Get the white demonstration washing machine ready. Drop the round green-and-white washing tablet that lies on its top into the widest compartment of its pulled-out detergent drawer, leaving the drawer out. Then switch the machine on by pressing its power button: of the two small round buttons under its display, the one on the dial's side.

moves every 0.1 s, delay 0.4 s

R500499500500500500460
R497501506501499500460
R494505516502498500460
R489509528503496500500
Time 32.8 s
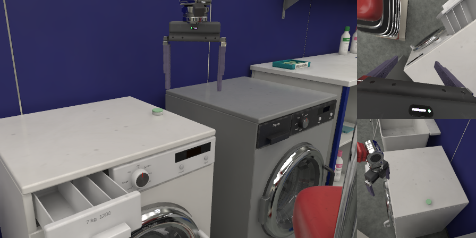C518 R510550466500600499401500511128

R484512539504495500460
R481515546505494500462
R480517549506493501500
R480517550506493501500
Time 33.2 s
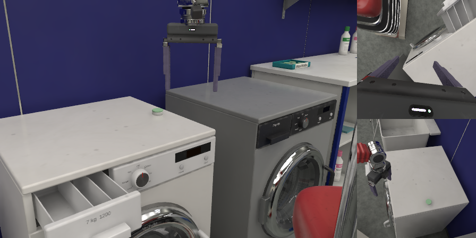C518 R508552473500600502400499507111

R480517551506493501500
R479517551507493501500
R479516551507493501500
R479516552507493501500
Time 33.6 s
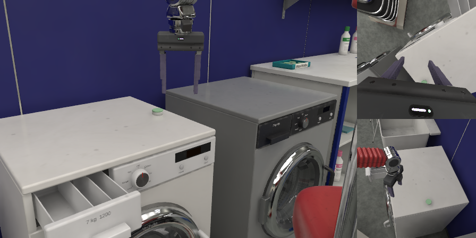C518 R500559491499600508400499499079

R479517552506492500500
R479516549506493500500
R481514545506494501500
R485510535505495501500
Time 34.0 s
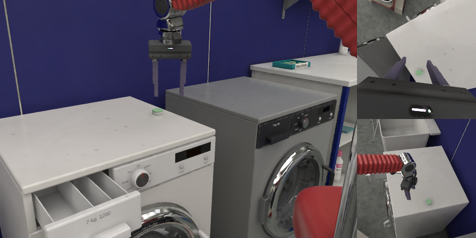C518 R491567512497599515401499488073

R490507525504496501500
R493503515
R497500507
R499499502
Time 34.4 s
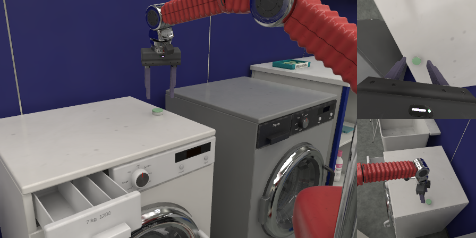C518 R483574532495597522402500479073

R500499500501500500500
hold
hold
hold
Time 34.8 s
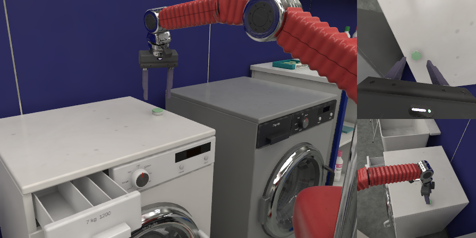C518 R481575538494597524403500476073

hold
R500498500
R500497500
hold
R500498499
hold
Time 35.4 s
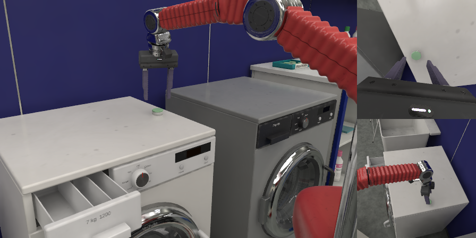C518 R481576538494597525403500476073

hold
R500510501
R501521502
R501528503
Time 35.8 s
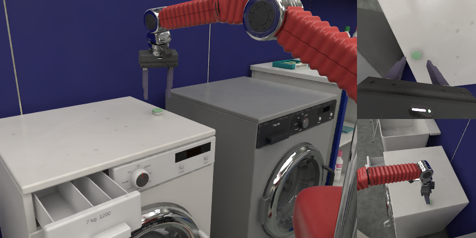C518 R481575538494597525403500476073

R500526503
R500520502
R500511501
hold
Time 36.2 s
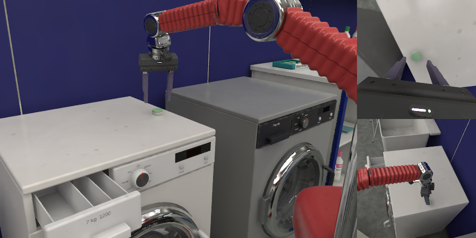C518 R481580538494597525403500476073

R500501499
hold
hold
R500498500500500500465
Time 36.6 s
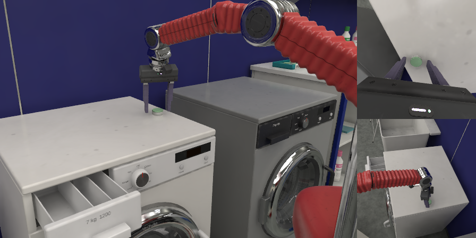C518 R481589539494597525403500476073

hold
hold
hold
hold
hold
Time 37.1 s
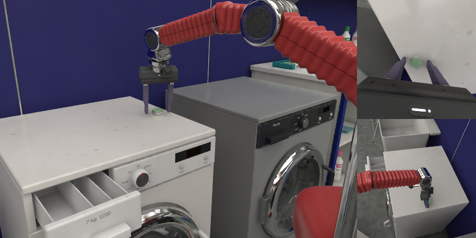C518 R481589539494597525403500476073

hold
hold
hold
hold
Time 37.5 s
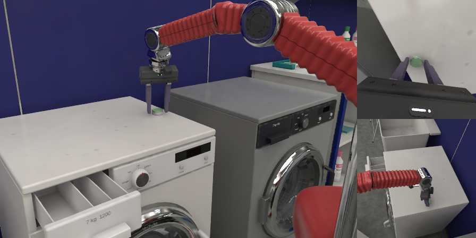C518 R481589539494597525403500476044

R500497499500500500495
R500488498500502500500
R498478494499506501500
R492474480498510501500
R487477466498512501500
R482486455498513500500
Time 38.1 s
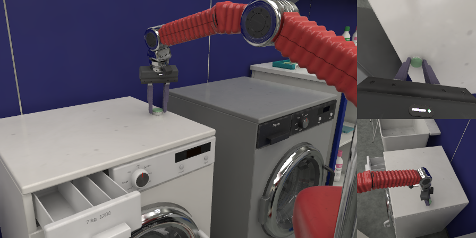C518 R481589539494597525403500476041

R480495450497513501500
R479500447497512501500
R479500447497512501500
R478500447497512501500
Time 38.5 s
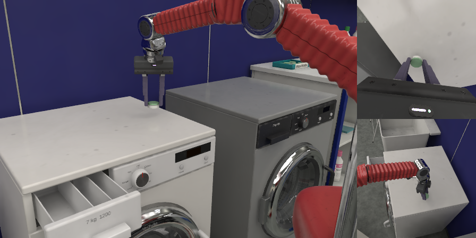C518 R477579529496597524400498491041

R479500447497512501500
R479499447498512501500
R479500447498512500500
R478500447497512501500
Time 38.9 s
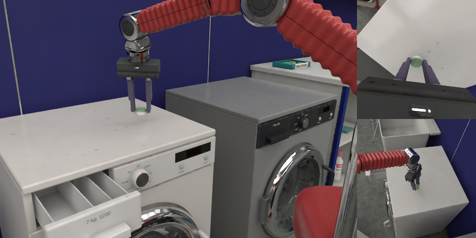C518 R468579506499598520401497510041

R478500447497512501500
R478499448497512501500
R478500447497511501500
R479500447497511501500
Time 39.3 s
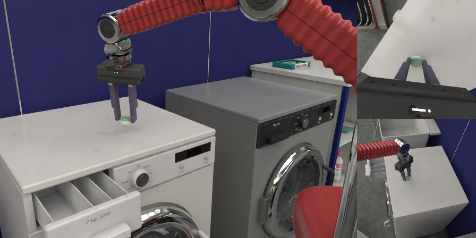C518 R458580480502599517405497530041

R479500447498512501500
R480500448498512501500
R481501447497512501500
R484501445497512501500
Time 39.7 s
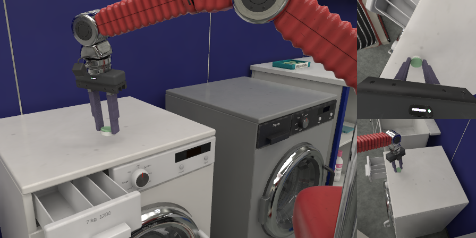C518 R449580457504599512411497546041

R487501444497512501500
R492501445497512502500
R496502447497512501500
R498502454498510501500
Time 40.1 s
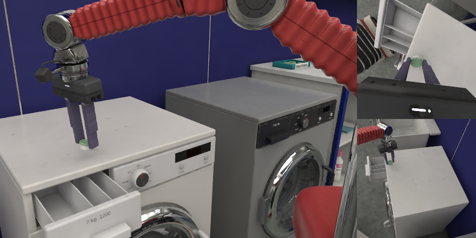C518 R442581437505599509420498560041

R500502463498507501500
R501501476498505501500
R500500487499503500500
hold
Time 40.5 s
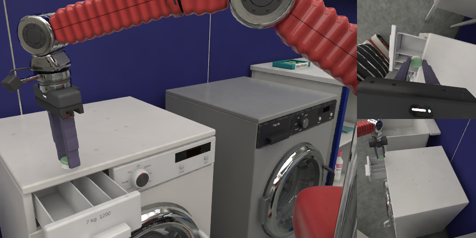C518 R439582412505600505433499575041

R500498499
hold
hold
R501510500
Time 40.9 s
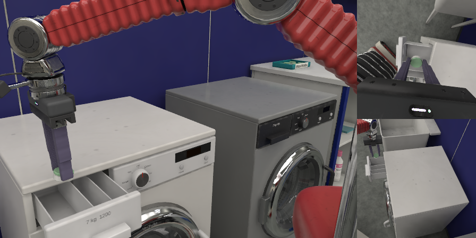C518 R439583405504600503437500578041

R501523500
R501537500
R501545500
R500547500
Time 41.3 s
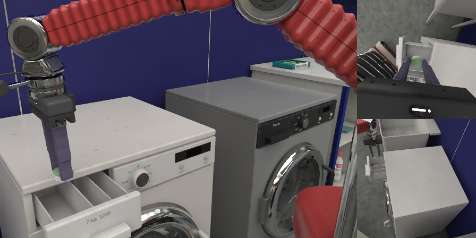C518 R439584405504600503437500578041

R499543500
R499534500
R500525500
R500514500
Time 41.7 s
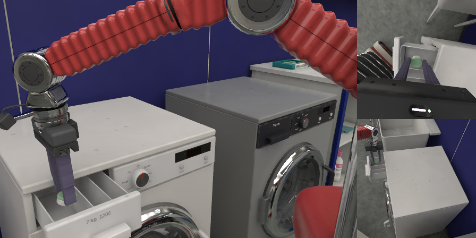C518 R440600405505600503437500578041

R500506500
R500501500
hold
hold
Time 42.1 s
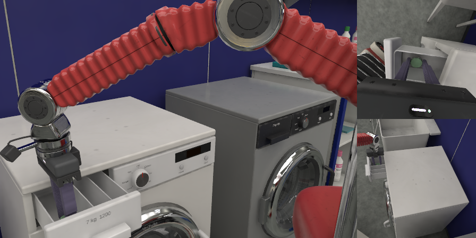C518 R440614405504600503437500578041

hold
R500498500500500500515
hold
hold
R500499500
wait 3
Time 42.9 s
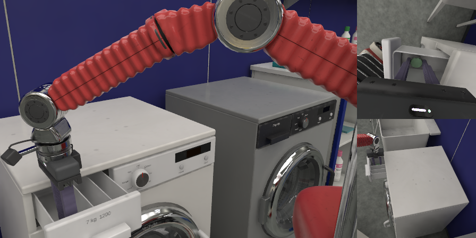C518 R440615405504600503437500578041

hold
hold
hold
R500488500
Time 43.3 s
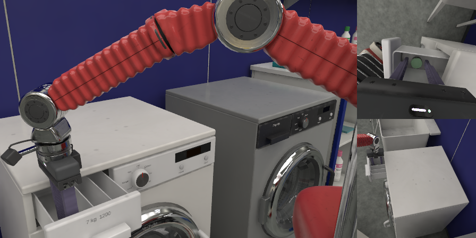C518 R440615405504600503437500578056

R500475500499500501500
R500461500498500502500
R502454501498500502500
R511452506497500505500
R522459512495501507500
R530475518494501510500
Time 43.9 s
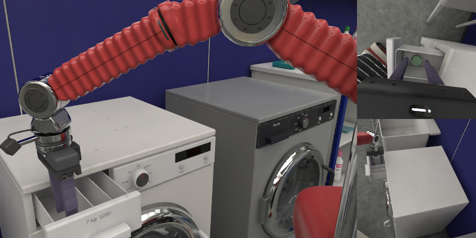C518 R440606405503600502437500578056

R535492520494500511500
R540500523493500512500
R543503525492500513500
R544505526492501513500
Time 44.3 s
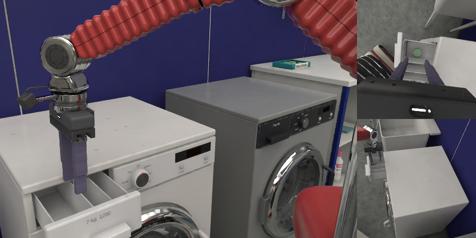C518 R445590409494600497438499578056

R544506526493501513500
R542507526494501513500
R539509525494501512500
R535511525496501511500
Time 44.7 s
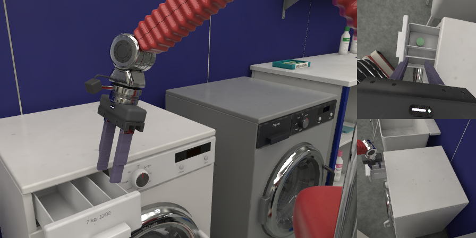C518 R463590419475596486439495579056

R531513526499503511500
R529515526502505511500
R528517526504506510500
R526518527505506509500
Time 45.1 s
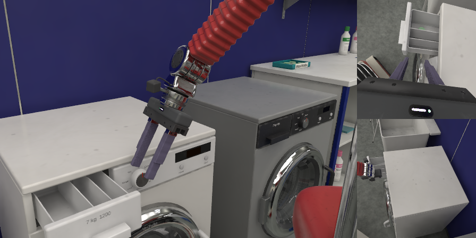C518 R482595432455587478442491581056

R524519527504506509500
R524520527504506510500
R525521528505507510500
R525521530505507509500
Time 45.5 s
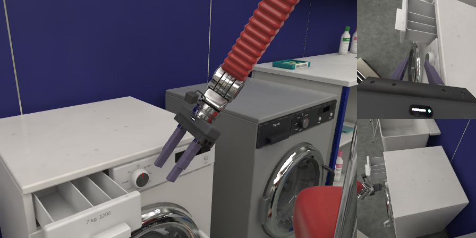C518 R494602444441580486452479585056

R522520529504505508500
R516517523503503505500
R509511515502502502500
R504505507
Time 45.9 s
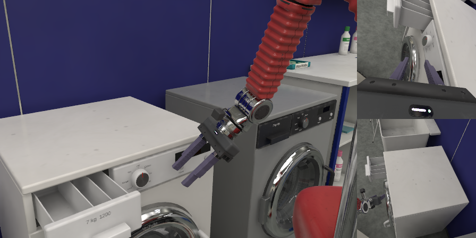C518 R505612456430571497464468588056

R501501503
hold
R500499500
hold
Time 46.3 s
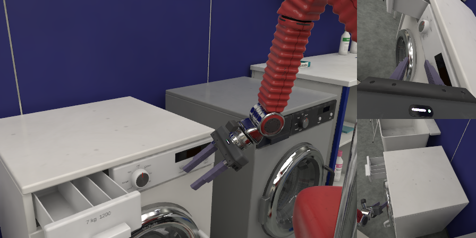C518 R510617463426568501468464588056

hold
R500499501
R499499503
R498499504
R497498505
R498498505
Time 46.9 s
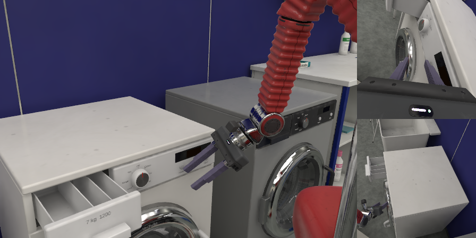C518 R510618464427568501468464588056

R498499505
R497499504
R496498504
R496498504
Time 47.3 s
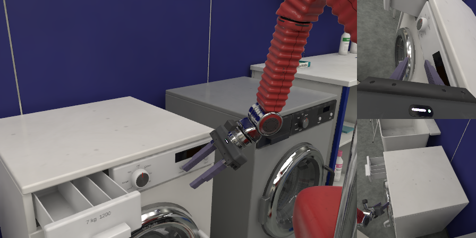C518 R509617466427568501468464588056

R496499505
R500499500
hold
hold
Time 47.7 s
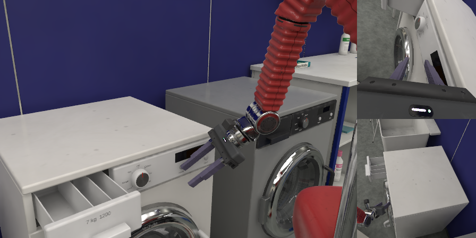C518 R508617467427568501468464588056

hold
hold
hold
R503499496
